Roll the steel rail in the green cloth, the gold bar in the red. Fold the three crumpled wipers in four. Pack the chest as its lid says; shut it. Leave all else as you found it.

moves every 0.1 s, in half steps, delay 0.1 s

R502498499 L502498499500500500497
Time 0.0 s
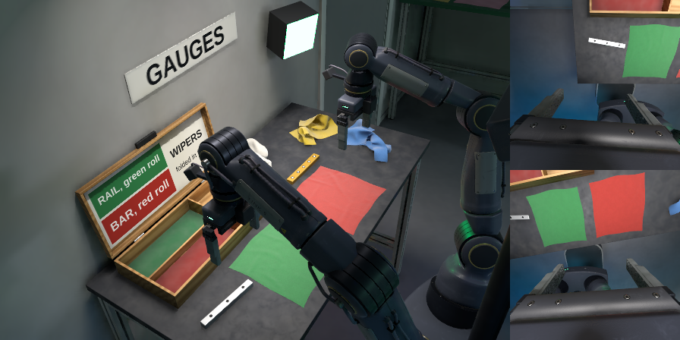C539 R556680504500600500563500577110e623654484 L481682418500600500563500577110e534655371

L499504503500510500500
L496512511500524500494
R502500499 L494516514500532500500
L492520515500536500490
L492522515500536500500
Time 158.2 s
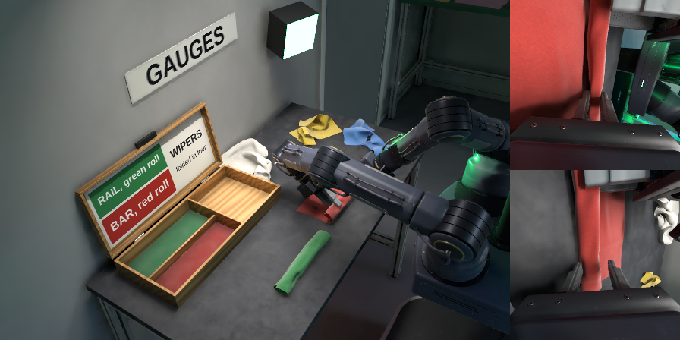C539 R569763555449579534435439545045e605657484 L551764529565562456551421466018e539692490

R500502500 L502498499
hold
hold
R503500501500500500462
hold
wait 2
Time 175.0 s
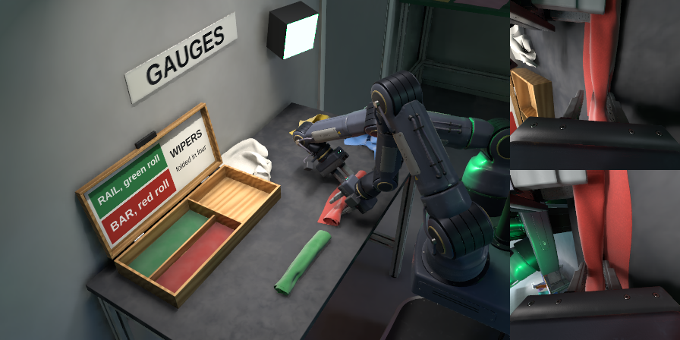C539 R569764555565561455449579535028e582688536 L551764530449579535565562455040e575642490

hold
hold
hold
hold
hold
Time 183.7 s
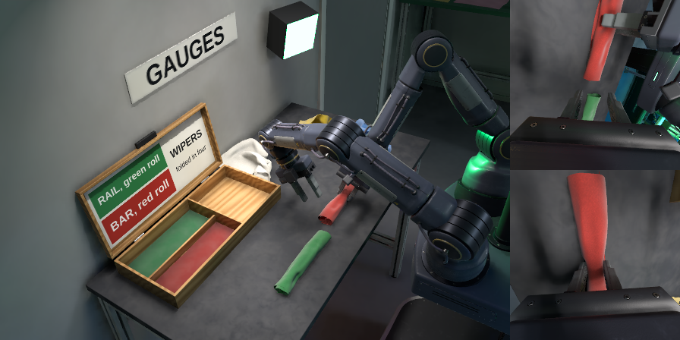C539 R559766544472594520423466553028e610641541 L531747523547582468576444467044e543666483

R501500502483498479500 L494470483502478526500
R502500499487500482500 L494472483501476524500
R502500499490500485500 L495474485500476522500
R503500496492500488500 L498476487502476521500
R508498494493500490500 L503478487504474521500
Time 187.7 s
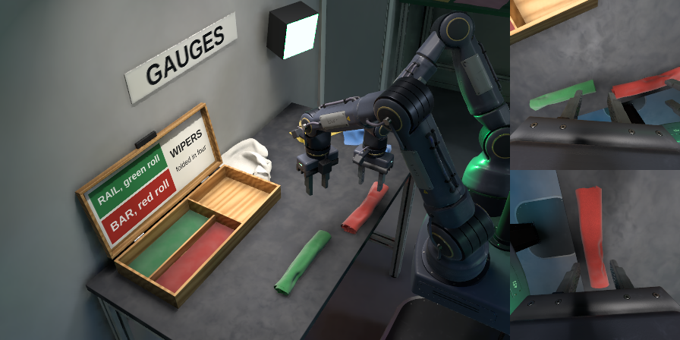C539 R577747536500600500422500563052e628636559 L533730512500600499586500551044e569629456

R512446546500532500500
R513450547500534500500
R513456547500534500496
R510464542500532500500
R508480525500518500500
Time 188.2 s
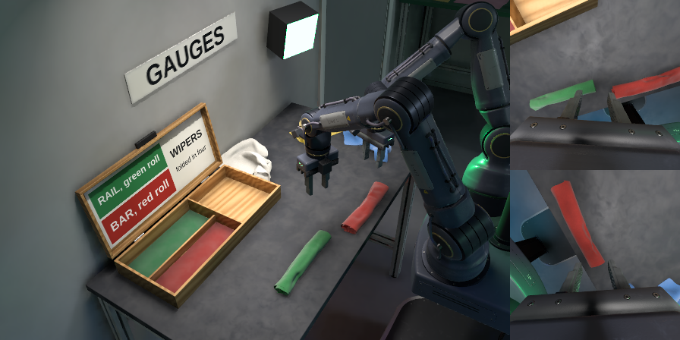C539 R580734548500600500444500583045e643630560 L533730512500600499586500551044e569629456

R504492509502506499500
hold
R499500498500500500500
B500499500
B504492500
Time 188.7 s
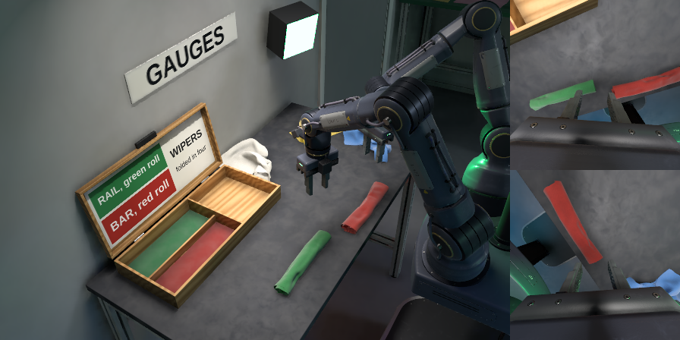C539 R580732550500600500449500586045e645630560 L533730512500600499586500551044e569629456

B511480500
B518466500
R504500507 B522456500
B524452500
B523455500
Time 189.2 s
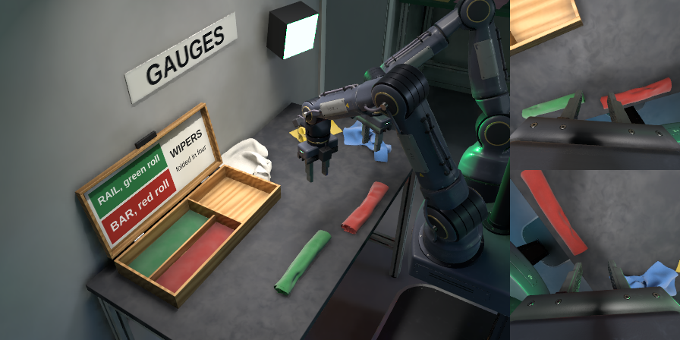C539 R583732568500600500449500586045e647630575 L535730530500600499586500551044e571629471

B520462500
B514472500
B507486500
hold
hold
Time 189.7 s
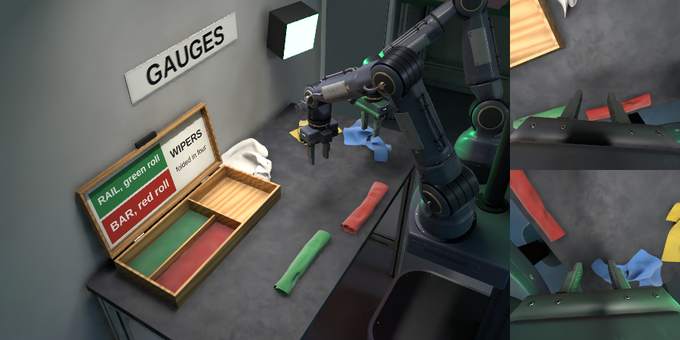C539 R585732585500600499449500586045e650630594 L538730547500600499586501551044e574629490

hold
hold
hold
hold
hold
R512500523500500500497 L513500522500492500500
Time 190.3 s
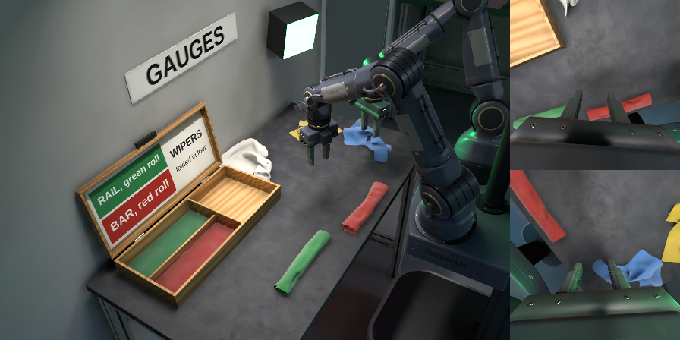C539 R585732584500600500449500586045e650630594 L538730546500600499586500551044e574629490

R522502549500498500495 L528500547500484500497
R529502566 L537502564500480500500
R529504571 L539504570501478502500
R530506572 L541506573501476502497
R530506574500498500496 L541506578502474499496
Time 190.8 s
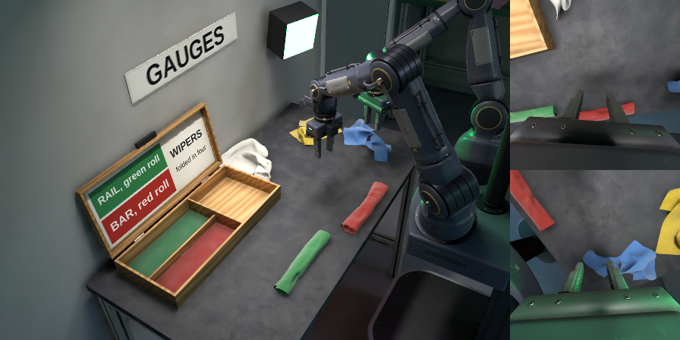C539 R589732595500600500448500586040e655630596 L543730556500600499580500560041e576631499

R528506573 L542506580502474499500
R527508572502498499500 L542508580502474499500
R524508566503498501500 L540508576501476502500
R520508562 L539510574501476502500
R517510556500498500500 L537512573502476499500
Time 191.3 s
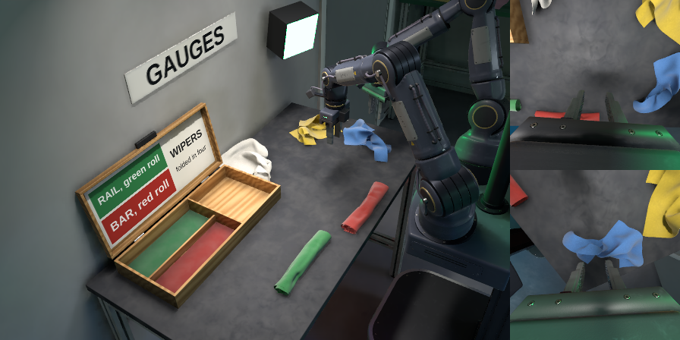C539 R597735617500600500447500585036e659631600 L555733580500600499561501579037e581636516

R515512553 L534514572502476499500
R513514552502498499500 L535518574500478500500
R513516552 L536520576500478500500
R511518548500498500500 L535522574502476499500
R510520547500498500500 L534526572503476501500
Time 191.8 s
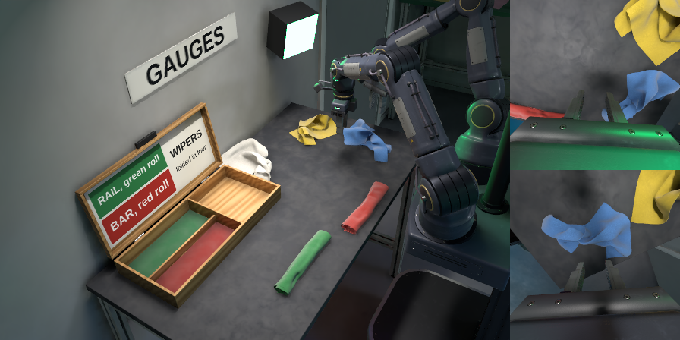C539 R601739632500600500445500584036e659634605 L565737600500600499543501590037e586647532

R509518540 L530526568503478501500
R507518537503498501500 L528524564502480499500
R504518531 L524524557500482500500
R504514525500498500500 L521520546500486500500
R500506513 L513512527503492501500
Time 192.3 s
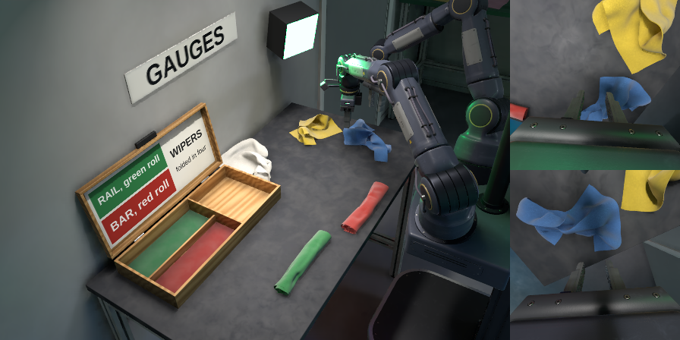C539 R603744643500600500444500583036e657639611 L572743618500600500525500597037e592663546

R501502502
hold
hold
hold
hold
R498496496
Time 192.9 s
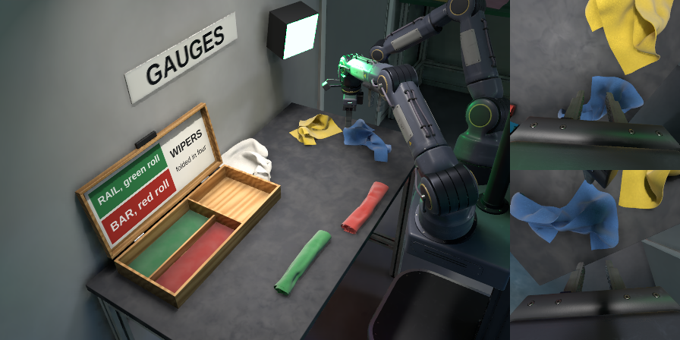C539 R603746645500600500443500582036e657640612 L574746623500600500520500598037e593667549

hold
hold
hold
R499524494500498500496 L496524502500496500496
R498552492500496500493 L495550507499490498493
R496566493500494500500 L493566508499490498500
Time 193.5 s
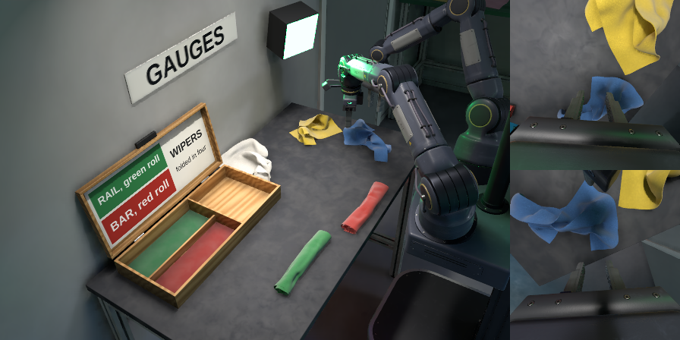C539 R603747645500600500443500582036e656641612 L574747623500600500519500598037e592668549

R497564495 L495562507500492500500
R497556499 L498554505
R496542504 L500544504
R495534507 L502536504
R494528505 L501528502
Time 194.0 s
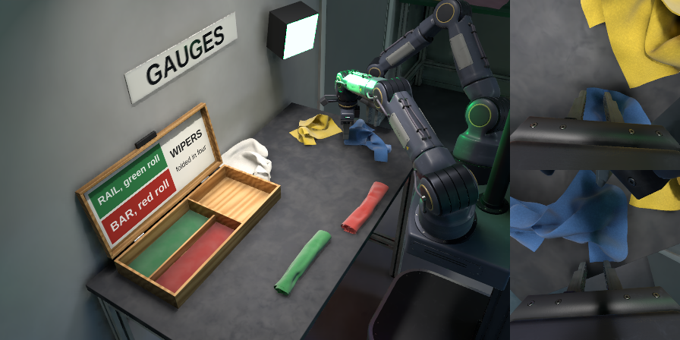C539 R602763645500600500441500581029e650648619 L573763626500600499513501599030e591680553

R496518504 L500518500
R496512502 L501514497
R498508501 L501510497
R499506498 L501506497
L500502496500498500500
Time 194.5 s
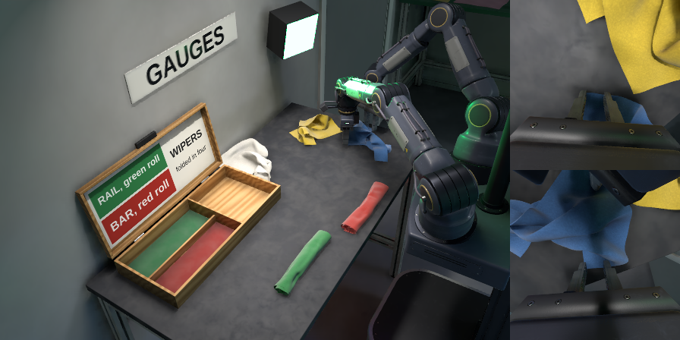C539 R601769647500600500441500581029e647652621 L573769626500600500513500599030e591684555

hold
hold
R501502497500500500492 L501502497500500500492
hold
hold
hold
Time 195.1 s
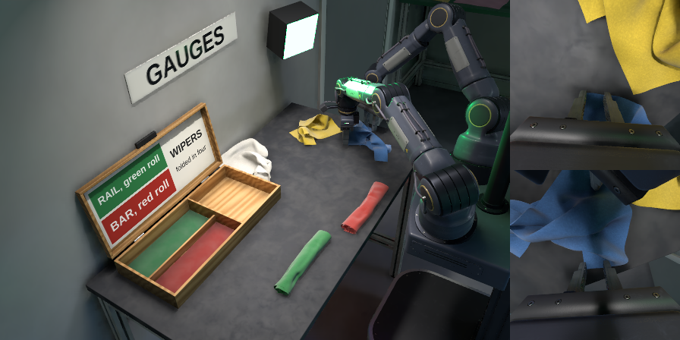C539 R601769647500600500441500581029e647652621 L573769626500600500512500599027e591684555

hold
hold
L500502496
R501502497502500499504
R501502497500500500495 L500502496500500500495
L501502497
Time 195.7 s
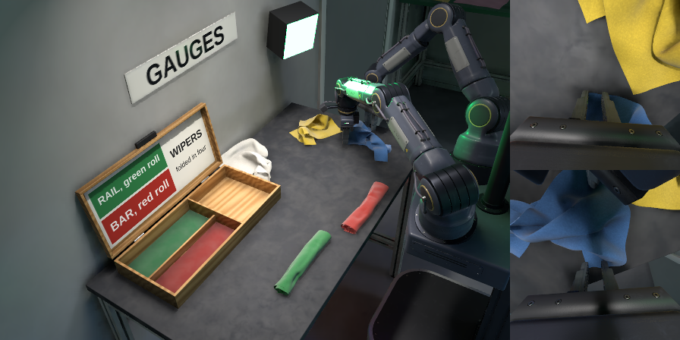C539 R601769647500600500441500581021e647652621 L573769626500600500512500599022e591684555

R500504500500498500490 L501502497498502501490
R500502500502500499490 L502502499
R500502500500500500490 L500502500500500500495
R498504501500500500494 L502502499
R498504501500500500494 L502502499500500500495
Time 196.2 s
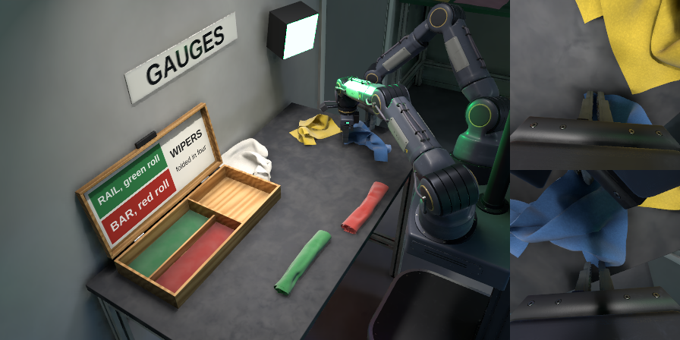C539 R600769647500600500440499580012e647652621 L573769627500600500513500599006e591685555

R498502501500500500494
R498502501 L500502500
hold
R501504497500500500495 L502502499
L502502499
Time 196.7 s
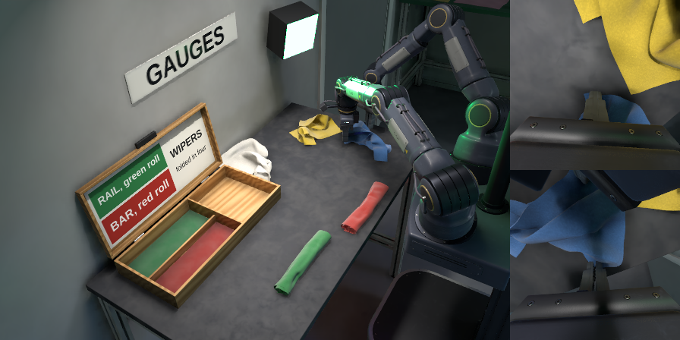C539 R600769648499600500440500580003e647653621 L573769628500600500513500599000e591686555

hold
hold
hold
hold
hold
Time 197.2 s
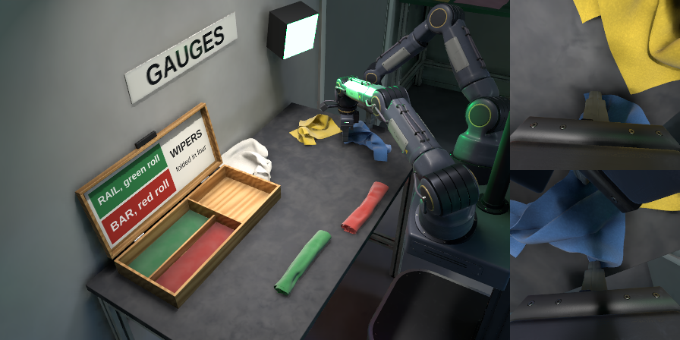C539 R600769648499600500440499580000e647653621 L573769628500600500513500599000e591687555

R501496497 L501494497
R501488497501500497520 L501486497500500500520
R504476494 L501476497
R506468490500500500540 L501470497500500500540
R507470487500500500540 L503470496500500500540
R508476489500500500540 L501474497500500500540
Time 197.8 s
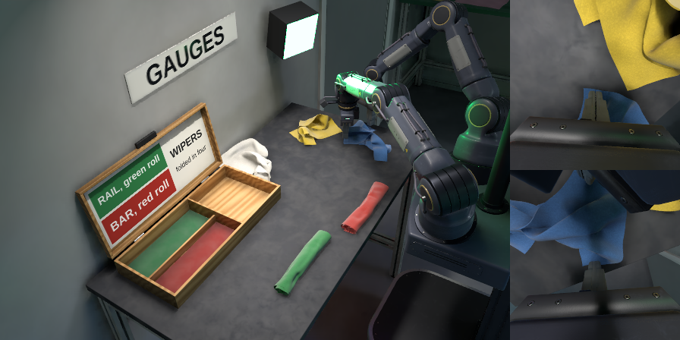C539 R601764647500600500440500580000e648650620 L573764628500600499513501599008e591685555

R504484491500500500538 L500482496500500500531
R502490495 L500492496
hold
L501498497
hold
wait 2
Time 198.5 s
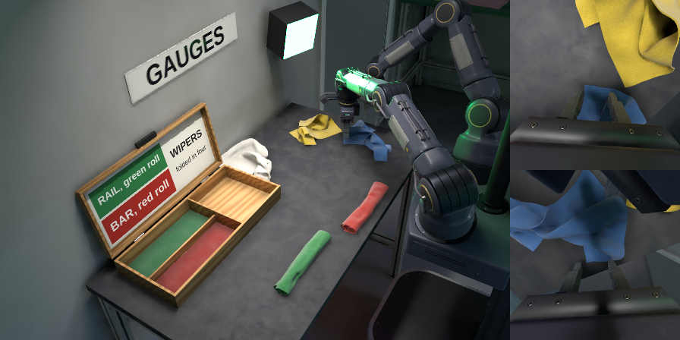C539 R601761646500600500440500580045e650647618 L573761628500600499513501599046e591683554

hold
L500500496
hold
L500498496
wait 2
R500508500 L501510497501502502500
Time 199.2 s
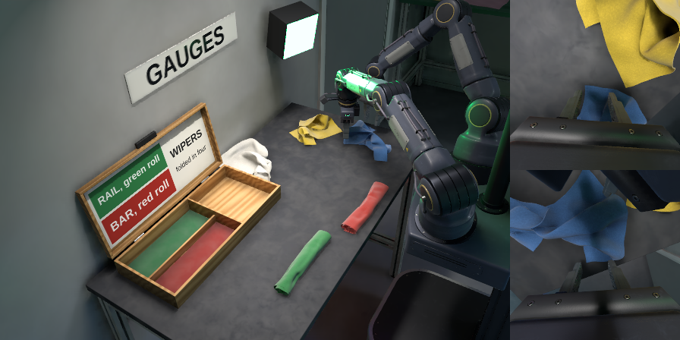C539 R601761646500600500440500580045e650647618 L573761628500600499513501599046e591682554

R498520501500498500500 L499520498501504502500
R496524502 L497524499500506500500
R496522502500498500500 L498522501
R496520502 L500518500
R497516504 L502516499
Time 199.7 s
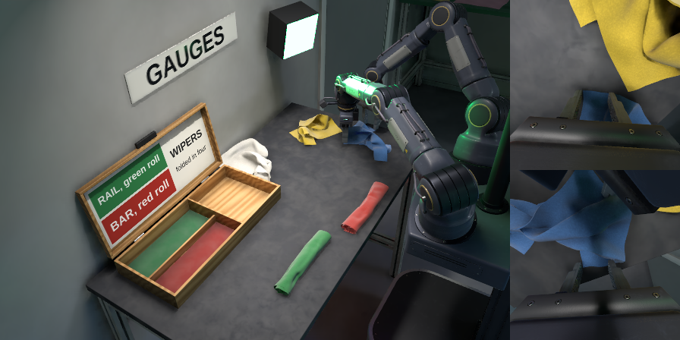C539 R601766647500600500439500580046e648651620 L573766628500600499516501599046e591686555

R496510502 L502510499
R496506502 L503508501
R498504501
hold
hold
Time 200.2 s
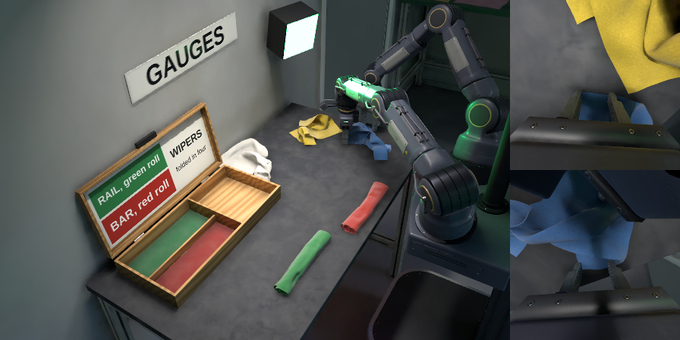C539 R600769648500600500439500579045e646653621 L573769629500600500516500599046e591689556

R501504497500500500495 L500502496500500500494
hold
R501504497500500500493 L501502497500500500493
R501504497500500500504 L501502497500500500504
R503504496
L500502496
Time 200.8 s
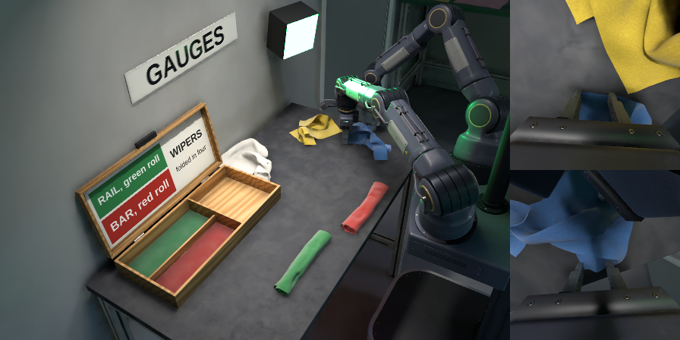C539 R599769648500600500439500579039e646653621 L573769629500600500516500599046e591689555

R503504496500500500495 L500502496500500500494
R501504497
R500504500500500500490 L500502500498500501490
L501502502498500501493
R500504500502500499490 L501502502500500500490
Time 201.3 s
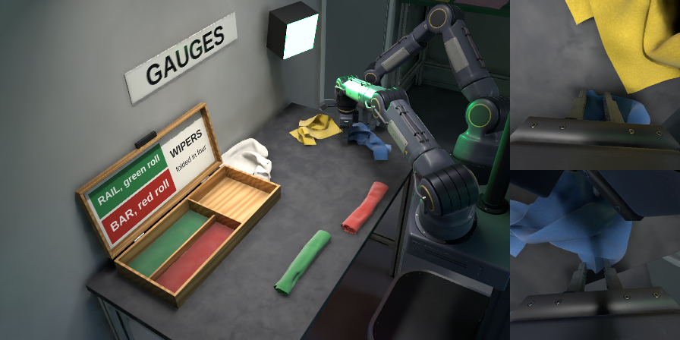C539 R599769648499600500439500579029e646653622 L573769629500600500516500599030e591689556

R498504501502500499490
R498504501500500500496 L502502499500500500496
R496504502 L501502502
R497504504500500500492 L501502502500500500492
L501502502
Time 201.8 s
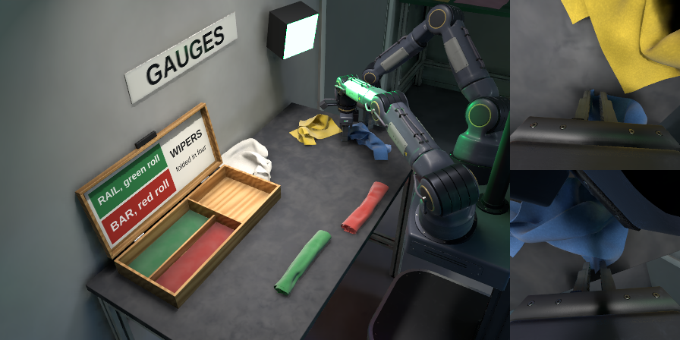C539 R599769649500600500439499579016e646654622 L573769630500600500516500599016e591692556

R498504501500500500495 L503502501500500500495
R496504502 L501502502
R497504504 L502502504
R497504504 L502502504
R497504504 L501502502
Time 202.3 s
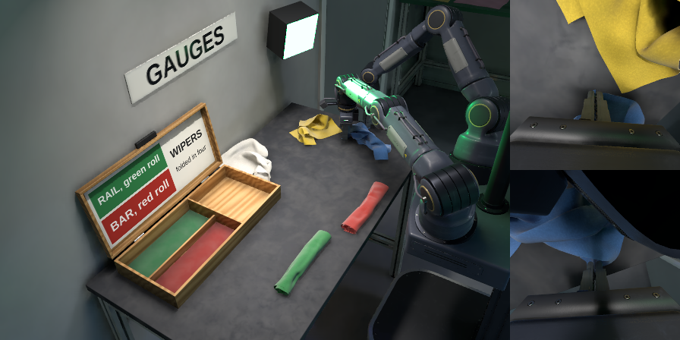C539 R598769650500600500439500579002e646654622 L573769632500600500516500599002e591696557

hold
L501502497
hold
hold
R503484492500498500500 L503484492500506500500
R506464486500496500500 L501462484500512500500
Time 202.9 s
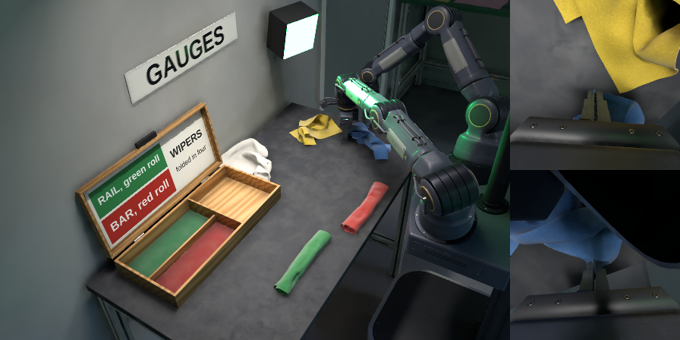C539 R597769651499600500439500579002e645655623 L573769633500600500516500599002e591699557

R510444479502494499500 L502442477500516500500
R510436475502492499500 L500436473500520500500
R507438474500490500500 L499440476500522500500
R507442474499488498500 L495440476500524500500
R507440470499486498500 L494438474500528500500
